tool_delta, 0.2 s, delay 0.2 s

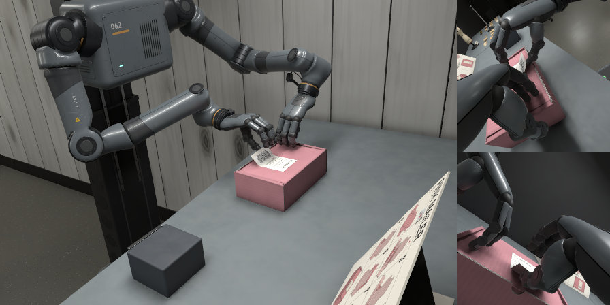R 63 509 1109, 53 74 -41, 58 -67 -46, 39, tips 17 19 123, 26 75 125, 6 75 125, -15 75 121. L 143 533 1200, -9 100 3, 61 3 79, 47, tips 17 -15 124, 26 -78 125, 6 -78 125, -15 -79 121. Base. Camera 627, -4 43 90, 100 8 0

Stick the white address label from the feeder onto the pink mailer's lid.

R499503503498500499499t500500500i500500501m500500500r500500500 L499502510498502499502t500500499i500500500m500496503r500500500 B500500500
